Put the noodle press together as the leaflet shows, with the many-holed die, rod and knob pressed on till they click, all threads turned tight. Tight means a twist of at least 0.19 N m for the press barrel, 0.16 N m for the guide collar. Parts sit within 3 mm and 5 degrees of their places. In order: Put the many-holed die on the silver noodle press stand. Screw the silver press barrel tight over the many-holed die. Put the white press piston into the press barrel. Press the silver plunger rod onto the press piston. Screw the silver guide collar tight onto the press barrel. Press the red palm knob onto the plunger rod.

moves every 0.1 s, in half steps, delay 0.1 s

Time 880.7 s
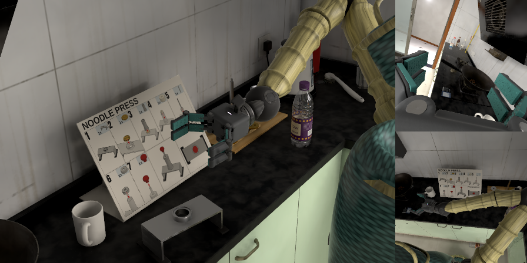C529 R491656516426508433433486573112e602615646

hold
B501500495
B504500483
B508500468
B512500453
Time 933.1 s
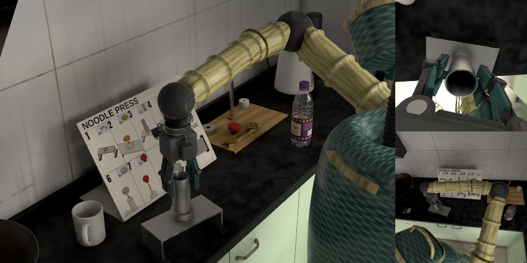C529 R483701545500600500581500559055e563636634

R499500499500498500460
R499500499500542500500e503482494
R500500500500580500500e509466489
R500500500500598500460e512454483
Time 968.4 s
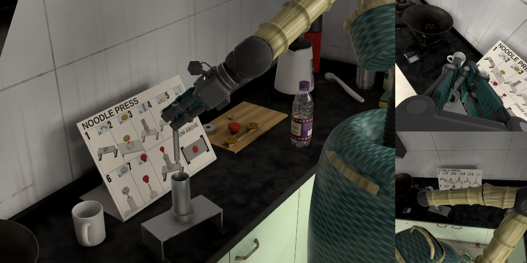C529 R482652540422562503504499600013e609588621

hold
R499506501
R501514507
R503528511
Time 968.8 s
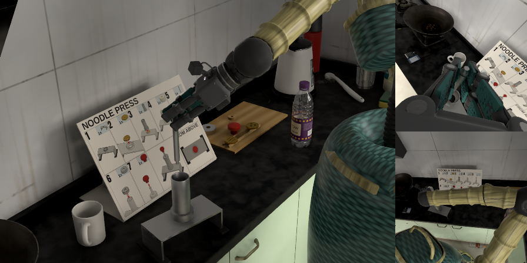C529 R481652541422562503503499600013e609588622

R503544514e490516515
R501558513e481522518
R501568510e474524517
R503572506499502499500e470526515
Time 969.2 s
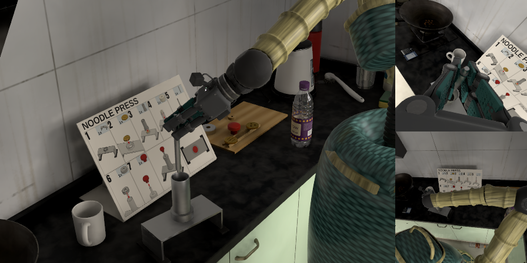C529 R482663544422562503503500600013e605592625

R503570503e466526514
R501560501e467524512
R501550499e470522509
R503538497e479518507
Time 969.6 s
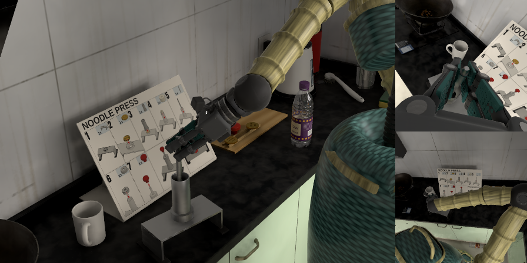C529 R482678545422563503504500600013e598598628

R501526499
R500516500
R500514500
R500512500
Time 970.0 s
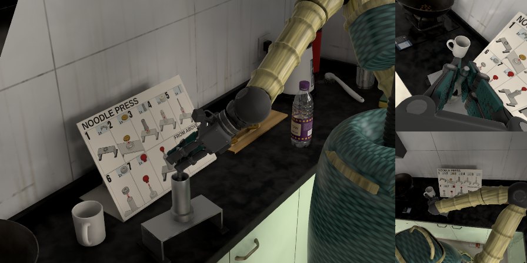C529 R482683544422563503504500600013e596600629

R500508500
R501504499
hold
hold
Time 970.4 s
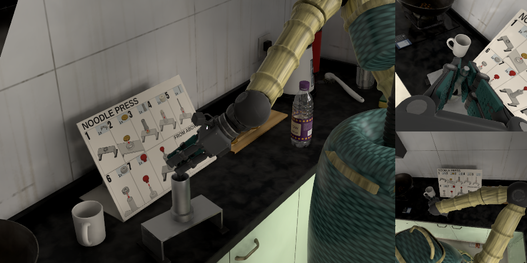C529 R482685544422563503504500600013e595601629

hold
hold
hold
R500500500
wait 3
R500504500
R500510500
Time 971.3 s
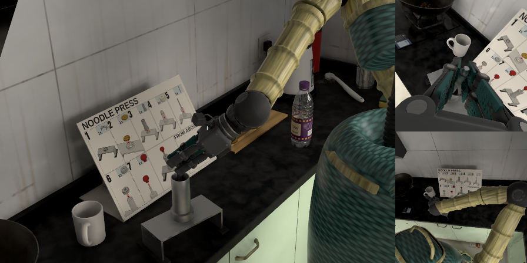C529 R482686545422563503504500600013e595601629

R500514500
R500514500
R500518500501498499500
R497520500e489514506
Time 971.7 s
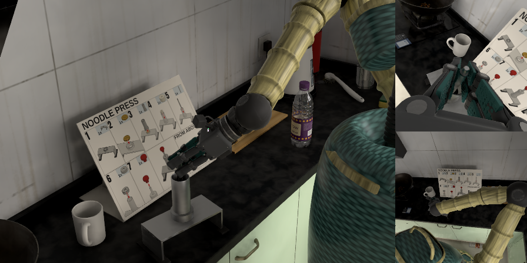C529 R482687545421562503504500600013e594602630

R497520500
hold
R497514500
R499508499500500497500
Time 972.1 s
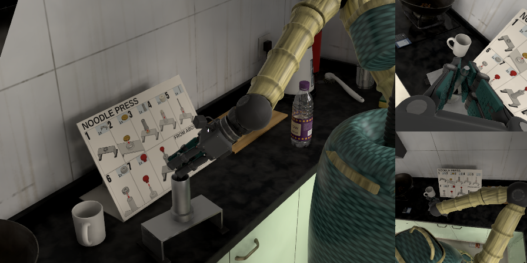C529 R482687545421562503504500600013e594603630

R500502500
R500498500
hold
hold
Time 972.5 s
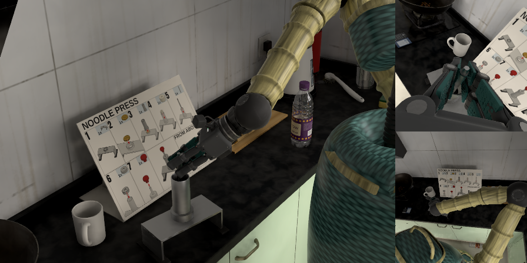C529 R482687545422563503504500600013e594602630

R500498500500500500517
hold
hold
hold
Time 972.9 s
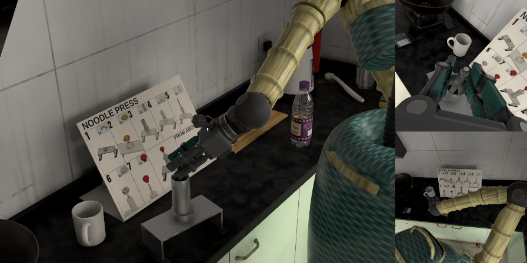C529 R482686545422563503504500600030e594602630

hold
R500490500
R500476500
R500454497e526476489
R499434499e537470486
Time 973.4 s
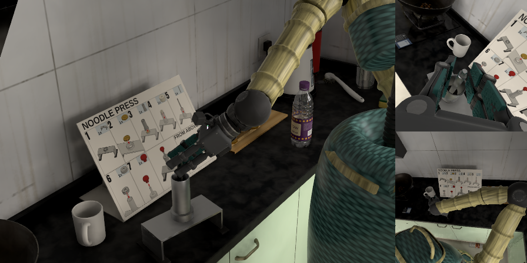C529 R482683545422563503504500600030e598599628

R500424503e544466485
R503428509499502496504e544470488
R507442533499504493500e551484501
R510456562496506490508e561500519
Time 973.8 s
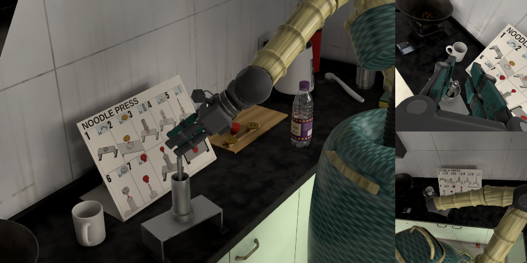C529 R483667546423564504505500600033e608593627

R517472587496508487500e565514532
R523484598496508484504e563524539
R524494599496508484500e562532540
R526500601495510486505e557534539
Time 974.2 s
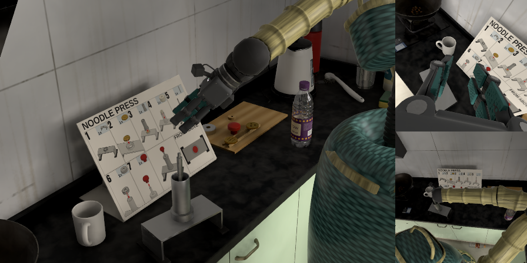C529 R487661566431572505510503599042e623598635

R528506601496510484500e553534537
R530508599496510484504e550534535
R530512599496510484500e546536530
R528516601496508484504e543536527
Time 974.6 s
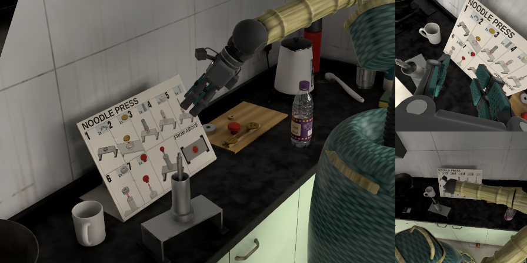C529 R494663588439579507518505598051e634606643

R527520599496508484500e538534525
R526520598496510484504e532532522
R523524598496510484500e527530519
R523526598497510486504e521530519
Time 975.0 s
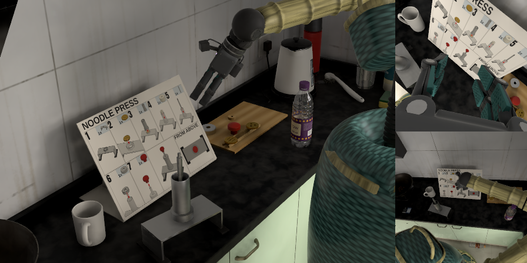C529 R500667610449586507525506597060e642614648

R520528598499510484500e514528517
R516532596497508483504
R511536595496508484500
R509538595497510486500
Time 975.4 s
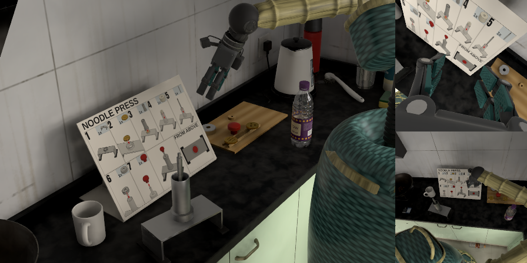C529 R504674632460592507531506595068e645620652

R507544596496510484500e487526515
R504548593496510484500e480530517
R502552591497508486500e477526514
R500554586497508486503e473524512
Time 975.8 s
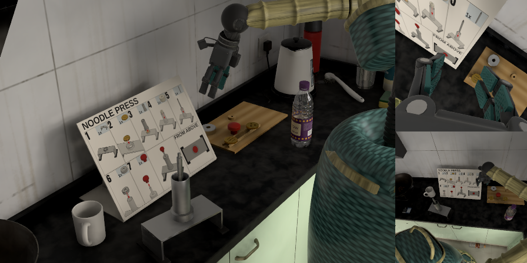C529 R506684653472596506539506592068e641626655

R499558582497510486500e466526514
R497566581499510484500e463528514
R498574575499508484500e459530512
R498578566497508486500e459532512
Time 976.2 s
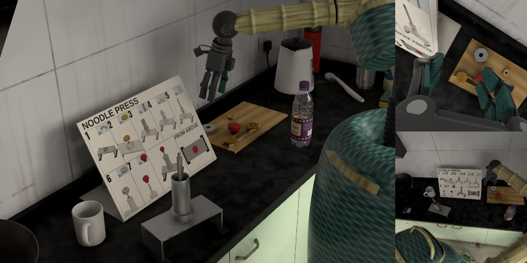C529 R506698672483598504545504589071e633633659

R498584555497510486500e456536512
R498590547496510484500e457538511
R498590533497508486500e459536509
R500578520499506490500e466530508
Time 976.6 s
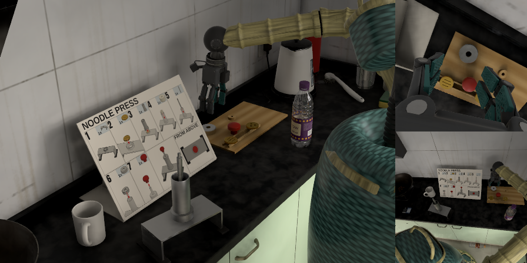C529 R505717684495600501551502586071e624641661

R501556507500504492500e476522504
R500534500500504494500
R499516499
hold
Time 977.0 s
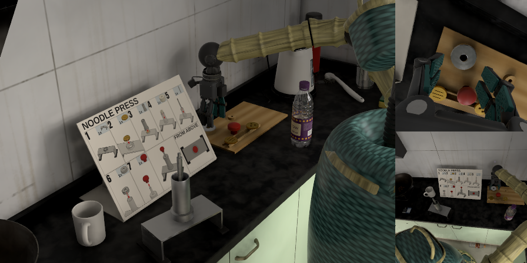C529 R505728685500600500554500584071e620645662

hold
R494502503
R490506507
R484514510
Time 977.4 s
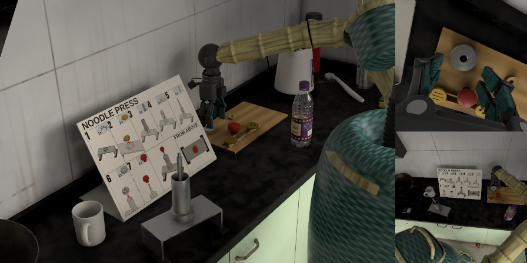C529 R505729686500600500554500584071e619645662

R481524512
R487530507
R494530503
R500522500
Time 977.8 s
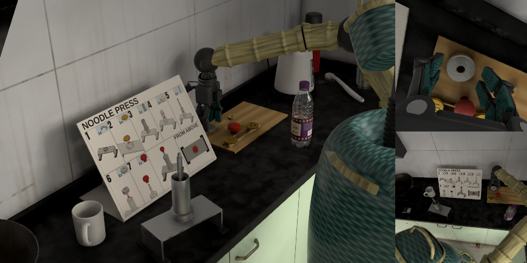C529 R502735688500600500554500584071e615648662

R499516499
R499508499
hold
hold
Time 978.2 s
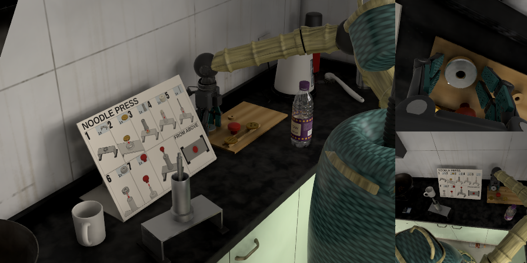C529 R502738688500600500554500584071e615649662

R501498499500500500460
R500498500500500500460
R500500500500500500460
R499500499500500500460
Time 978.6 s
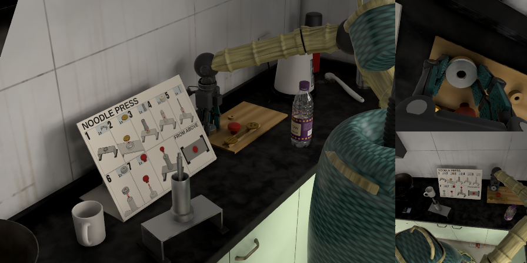C529 R502737688500600500554500584054e615649662

R500500497500500500490
R499500499500500500490
R500500500500500500490
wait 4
R500488500e504500501
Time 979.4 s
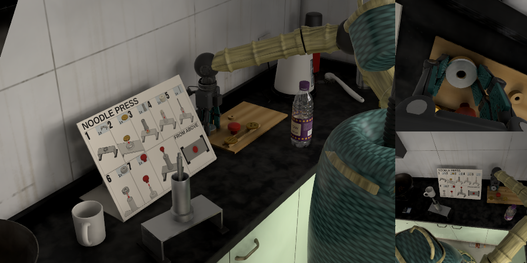C529 R502737688500600500554500584054e615649662

R499472499e506494500
R499444499500498500500e506478494
R500420494500496500500e507466490
R502404482500492500500e513456487
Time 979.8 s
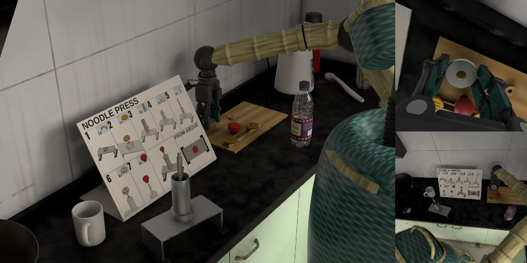C529 R502726688500600500553500585054e617645661

R506402466500486500500e519454488
R509406449501484499500e521456488
R514416437500484497500e523456486
R515422424499484499500e527456485
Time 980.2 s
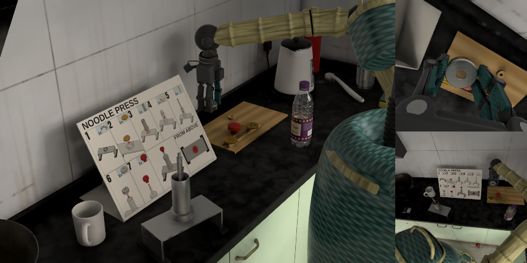C529 R504706677500600501543499590054e622635658

R517430417497484500500e527460485
R520438411499484499500e527462485
R521442410499484499500e524464485
R520446406499484499500e521466485
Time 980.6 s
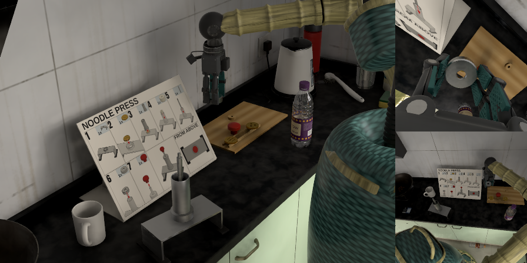C529 R508692658500600501531499595054e628626655

R517450403499486499500e516468485
R513454401499486499500e509468483
R508456400499484499500e503470483
R503458400499484499500
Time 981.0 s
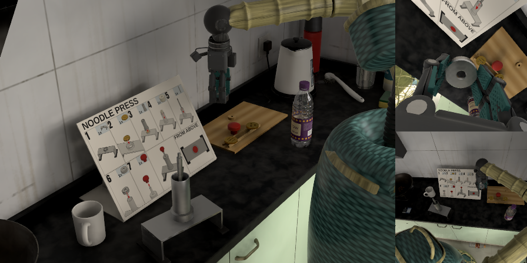C529 R511682637500600501520499598054e630619651

R497460397497484500500
R490462395497484500500
R484468395499484499500e464472480
R476470395499482499500e454474478
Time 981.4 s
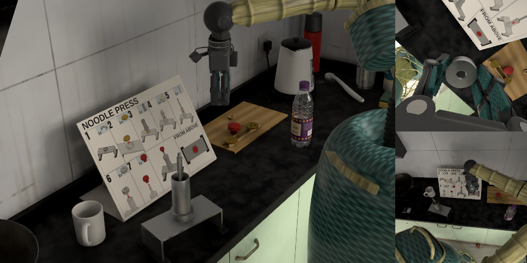C529 R510674614500600501508499600054e625611646

R470472398500484500500e449474474
R467472398499484501500
R466476399497484500500
R463478399499484499500
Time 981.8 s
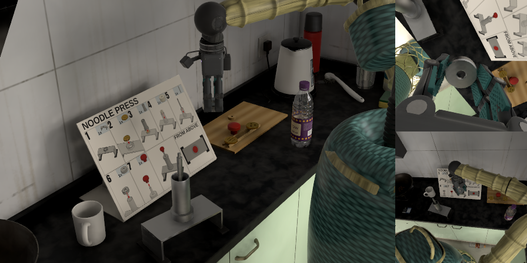C529 R503668592500600500495500600054e613605639

R460482399500484500500
R460484396499484501500e433482462
R465488398499484501500e431488464
R467494398499484501500e433488459
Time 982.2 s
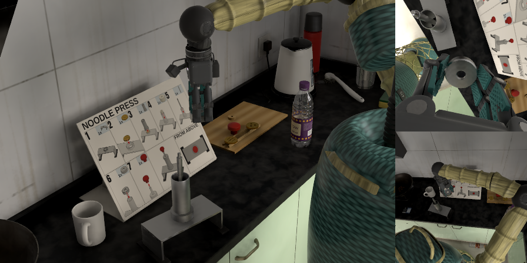C529 R495664570500600501483499598054e598600630

R470502398500486500500e436488457
R479512406500486500500
R485522422499488501500
R492526452497490500500
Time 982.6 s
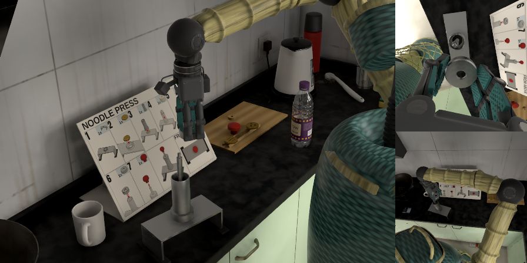C529 R490667549500600501472499596054e585598621

R497522480
R499514496499498501500
hold
hold
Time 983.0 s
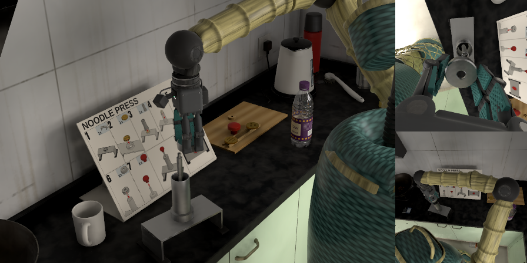C529 R489670546500600500470500595054e582599621

hold
R494500500
R486500497
R475504494
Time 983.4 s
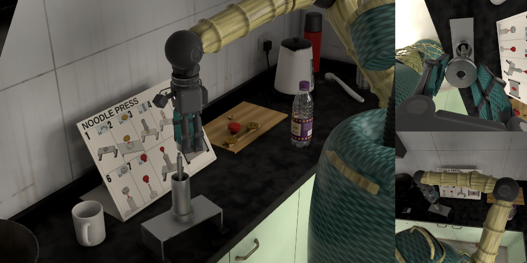C529 R488670546500600500470500595054e581599620

R468508492
R477516494
R492524497
R499534499
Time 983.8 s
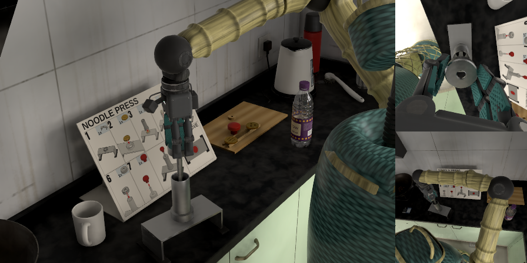C529 R483674545500600500470500595054e577601618

R500542500500500500500
R500548500e486520508
R500548500e486520508
R500540500e489516506
